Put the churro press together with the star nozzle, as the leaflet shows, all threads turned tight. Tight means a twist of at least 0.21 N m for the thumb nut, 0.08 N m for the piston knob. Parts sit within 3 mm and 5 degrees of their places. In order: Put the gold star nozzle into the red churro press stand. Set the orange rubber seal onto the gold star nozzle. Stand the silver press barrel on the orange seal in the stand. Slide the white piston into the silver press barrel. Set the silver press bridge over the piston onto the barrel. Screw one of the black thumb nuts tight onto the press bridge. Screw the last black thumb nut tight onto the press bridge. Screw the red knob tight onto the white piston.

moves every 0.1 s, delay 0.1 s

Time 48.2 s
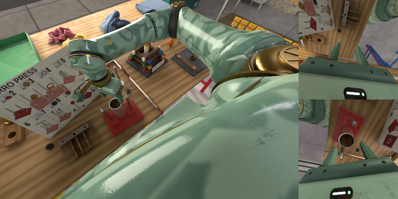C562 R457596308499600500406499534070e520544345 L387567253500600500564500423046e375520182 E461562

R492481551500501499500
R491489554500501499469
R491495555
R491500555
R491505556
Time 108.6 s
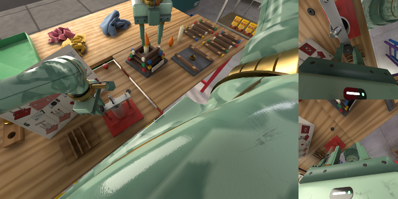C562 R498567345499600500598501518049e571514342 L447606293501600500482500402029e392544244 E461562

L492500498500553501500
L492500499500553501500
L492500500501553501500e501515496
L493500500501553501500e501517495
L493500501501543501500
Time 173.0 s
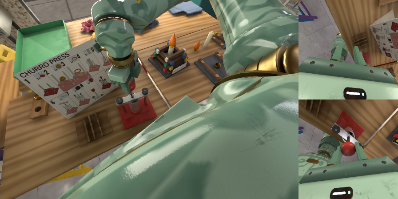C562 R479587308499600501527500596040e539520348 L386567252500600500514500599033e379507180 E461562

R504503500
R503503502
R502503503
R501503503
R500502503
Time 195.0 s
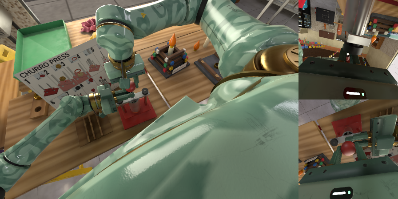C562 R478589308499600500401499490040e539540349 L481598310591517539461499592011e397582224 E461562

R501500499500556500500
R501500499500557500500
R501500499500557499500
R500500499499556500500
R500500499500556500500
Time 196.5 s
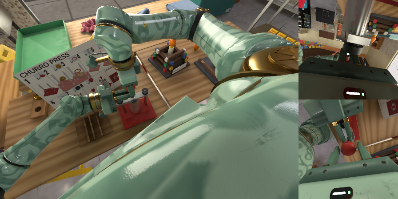C562 R479590308500600500461500592054e538552347 L480598310590517539460500592011e397582224 E461562

R500499500500456500500
R500499500500446500500
R500499500499444500500
R500499499499443500500
R500499499500443500500
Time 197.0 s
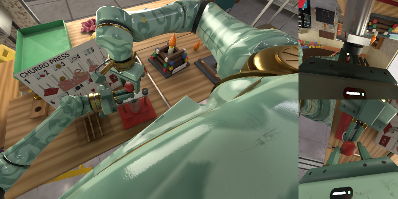C562 R478590308500600500404500528054e539544348 L480598310590517539460500592011e397582224 E461562

R501500500500444500500
R501499500500444500500
R500499500500444500500
R500499499500444500500
R500500499500444500500
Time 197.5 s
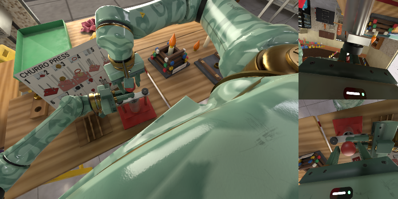C562 R478590308500600500426500433054e539536349 L480598310590517539460500592011e397582224 E461562

R501500499500443500500
R501499500500443500500
R500499500500444500500
R500499500500444500500
R500499499500444500500
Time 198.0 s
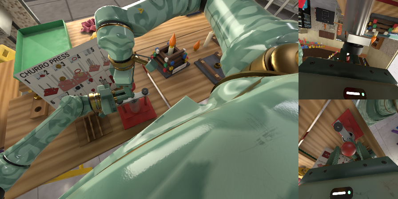C562 R479590308500600500519500402054e539529349 L480598310590517539460500592011e397582224 E461562

R500499499500443500500
R500499500500443500500
R500500500500444500500
R500500500500444500500
R501499499500444499500
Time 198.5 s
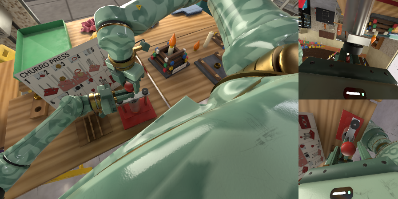C562 R479590308500600500597500476054e538522348 L480598310590517539460500592011e397582224 E461562

R501499499500443499500
R500499499500443500500
R500499500500444500500
R500500500500444500500
R500500500500443500500
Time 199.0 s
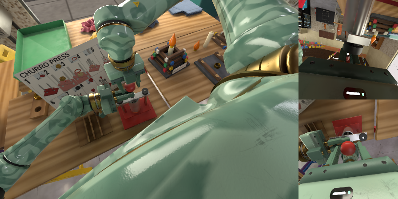C562 R478590308500600500571500571054e537517347 L480598310590517539460500592011e397582224 E461562

R500499499500443500500
R501499499500448499500
R500499500500467500500
R500500500500487500500
hold
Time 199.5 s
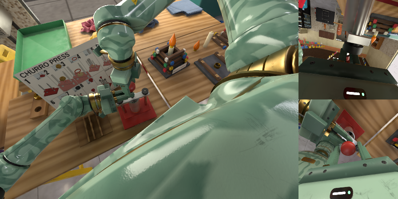C562 R479590308500600500517500598054e537513346 L480598310590517539460500592011e397582224 E461562

R500499499500500500460
R500499499500500500460
R500499500500500500460
hold
R501500500500504500500
R501500499501523500500
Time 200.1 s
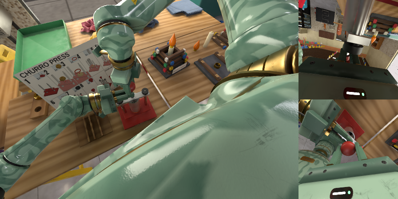C562 R478590308500600499518500598040e537513346 L480598310590517539460500592011e397582224 E461562

R501499499501544500500
R500500500500555500500
R500500500500556500500
R500500500500556500500
R501500500500557500500
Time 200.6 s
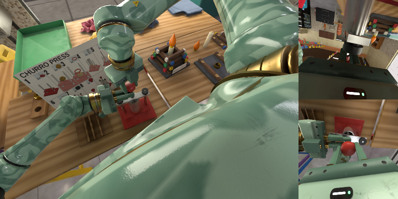C562 R478590308500600500584500554040e538518347 L480598310590517539460499592011e397582224 E461562

R501500500500557500500
R501500500501557500500
R500500500501556500500
R501500499500556500500
R501500500500556500500
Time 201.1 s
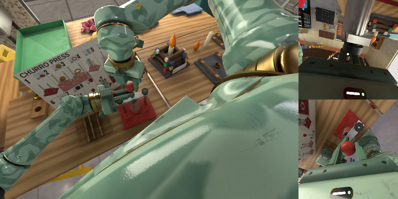C562 R478590308500600500589500455040e538524348 L480598310590517539460500592011e397582224 E461562

R501500500500557500500
R500500500500557500500
R500500499500557500500
R501500499500556500500
R501500500500556500500
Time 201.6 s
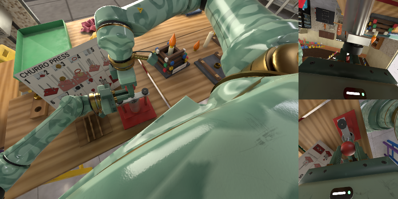C562 R478590308500600500507500400040e539531349 L480598310590517539460499592011e397582224 E461562

R501500500500556500500
R500500500500557500500
R500500499501557500500
R501500499501557499500
R501500499500556500500
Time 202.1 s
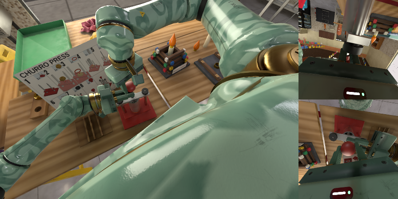C562 R478590308500600500418500442040e539538349 L480598310590517539460499592011e397582224 E461562

R501500500500556500500
R501500500500556500500
R500500499500557499500
R500500499500557499500
R501500499500556500500
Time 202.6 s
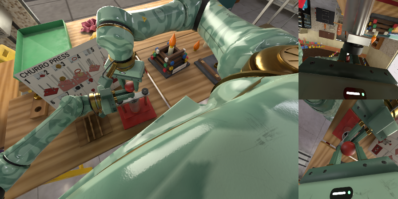C562 R478590308500600500408500540040e538546348 L480598310590517539460500592011e397582224 E461562

R501500500500556500500
R501500499500552500500
R500500499500534500500
hold
R500500500500502500500
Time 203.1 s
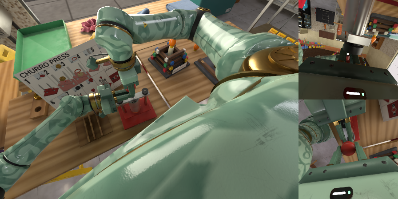C562 R479590308500600500466500594040e538552347 L480598310590517539460499592011e397582224 E461562

hold
R501500500500500500514
hold
hold
hold
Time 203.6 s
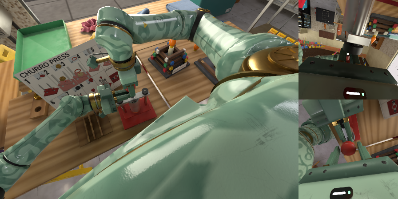C562 R479590308500600500466500594054e538552347 L480598310590517539460500592011e397582224 E461562

R500499499500496500500
R500499499500478500500
R500500499500458500500
R500500500500448500500
R500499500500447500500
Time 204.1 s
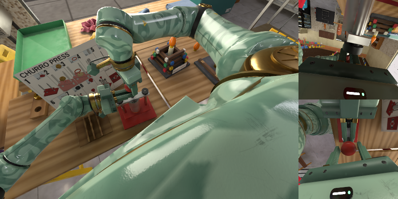C562 R479590308500600500419500559054e538548348 L480598310590517539460500592011e397582224 E461562

R500499500500446500500
R500499499500446500500
R500499499500446500500
R500499500500446500500
R501499500500446500500
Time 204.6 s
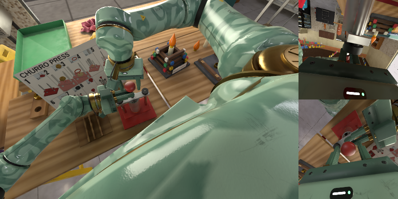C562 R478590308500600500403500474054e539539349 L480598310590517539460500592011e397582224 E461562

R501499500500447500500
R500500500500447500500
R500500500500446500500
R500499499500446500500
R500499499500446500500
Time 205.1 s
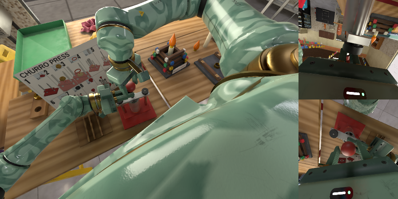C562 R479590308500600500467500405054e539532349 L480598310590517539460500592011e397582224 E461562

R500499499500446500500
R500499500500446500500
R501499500500446499500
R501500500500447499500
R500499499500447500500
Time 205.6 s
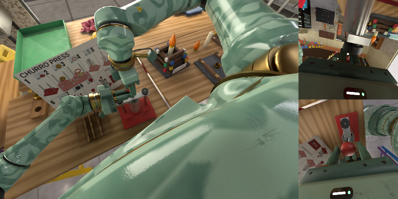C562 R479590308500600500560500420054e538526349 L480598310590517539460500592011e397582224 E461562

R500499499499446500500
R500499500500446500500
R500500500500446500500
R500499499500446500500
R500499499500450500500
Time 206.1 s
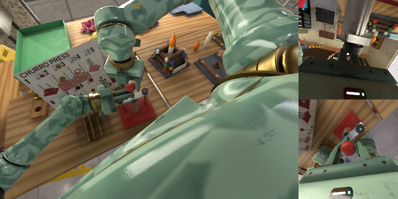C562 R478590308500600500599500515054e538520348 L480598310590517539460500592011e397582224 E461562

R500499500500468500500
hold
R501500500500498500500
R500500499500500500460
R500499499500500500460
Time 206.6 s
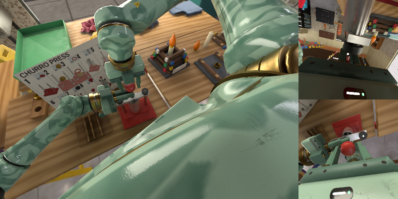C562 R478590308500600500594500534042e538518347 L480598310590517539460500592011e397582224 E461562

R500499499500500500460
R501499500500500500490
R501499500500504500490
R500499500500521500490
R500500500500540500500
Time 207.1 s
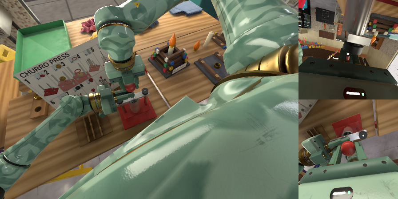C562 R479590308500600500597500523040e538519348 L480598310590517539460500592011e397582224 E461562

R500500500500550500500
R501500500500552500500
R501500500500552500500
R501499499501551500500
R500500499501551500500
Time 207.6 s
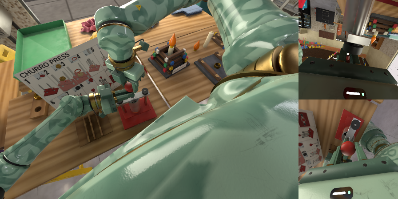C562 R479590308500600500571500429040e538525348 L481598310590517539460499592011e397582224 E461562

R500500500500552500500
R501499500500552500500
R501500500500551500500
R501500500501551500500
R501500500501552500500
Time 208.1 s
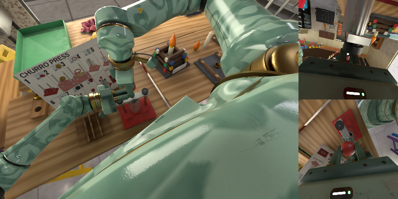C562 R478590308500600500494500400040e539531349 L481598310590517539460499592011e397582224 E461562

R501500500501552500500
R501500500500552500500
R501500500501552500500
R501500499501552499500
R500500499500552499500
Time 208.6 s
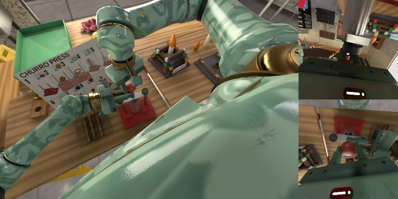C562 R479590308500600500416500446040e539537349 L480598310591517538461499592013e397582224 E461562

R500500499500552500500
R501500500500552500500
R501500499500548500500
R501500499500531499500
hold
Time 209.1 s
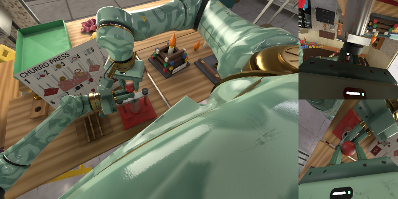C562 R479590308500600500403500525040e539544348 L480598310591517538461500592012e397582224 E461562

hold
R501500499500501500500
hold
hold
R500500500500500500514 L501499500500499500517
hold
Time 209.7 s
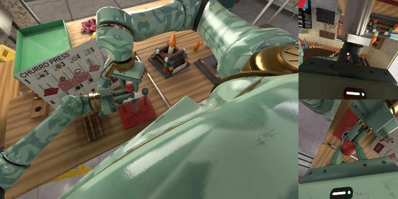C562 R479590308500600500404500526040e539544348 L480598310591517539461500592012e397582224 E461562

L500500500
hold
R500497499 L498500499
R500488499 L490498495
R500477500 L479495491
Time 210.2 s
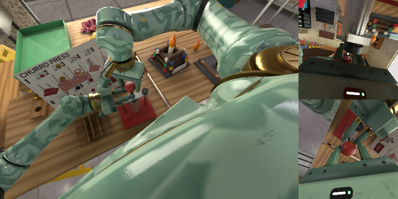C562 R479589308500600500404500526054e538543348 L480598310590517539460500592028e396581223 E461562

R500466500 L468493486
R500459499 L462492483
R500458499 L461492483
R500462499 L465493484
R500469500 L472495487e495500480
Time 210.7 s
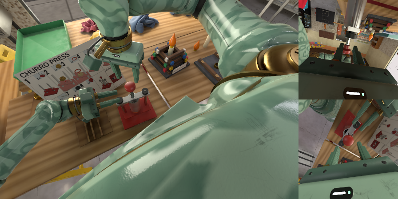C562 R479569308500600500403500526054e537531349 L461594301590517540460499592028e388577211 E461562

R500477500 L478496490e498502485
R500487500 L488497495
L496499498
hold
R501500500500501500500
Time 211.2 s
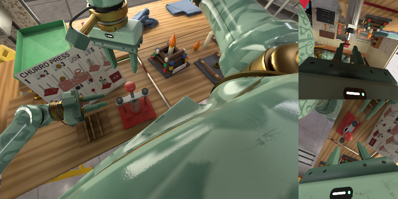C562 R478563308500600500403500526054e536527348 L454593299590517539460500592028e388578207 E461562

hold
hold
hold
hold
hold
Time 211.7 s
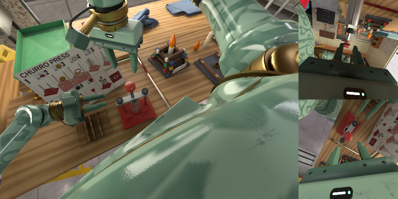C562 R479563308500600500404500527054e536527348 L454593299590517539460500592028e388578207 E461562

hold
hold
hold
hold
hold
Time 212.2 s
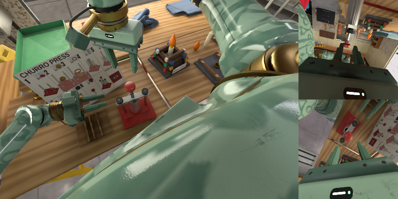C562 R479563308500600500404500527054e536527349 L454593299590517539460500592028e388578207 E461562

done
